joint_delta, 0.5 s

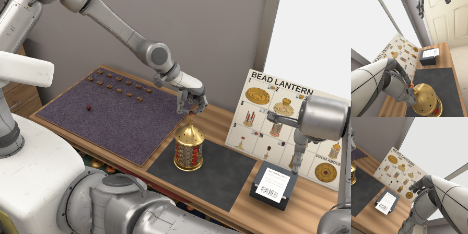R joints 62 121 -60 109 -71 51 -172, 474 -499 322, 0 0 -100, 100 0 0, 104, tips 9 -10 133, 25 112 135, 6 113 135, -11 113 131. L joints 128 27 -131 98 -9 7 153, 562 -153 228, -6 -6 -100, -57 82 -1, 4, tips 17 -36 122, 19 -64 124, 7 -49 68, -11 -46 60. Torso joints 679. Base. Camera -176 -509 939, 65 37 -67, 50 -86 2

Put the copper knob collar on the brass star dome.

R500501499500501499498500t500500500i500500500m500500500r500500500 L430520538489502505475496t500494498i501506498m500501501r500500500 B500500500
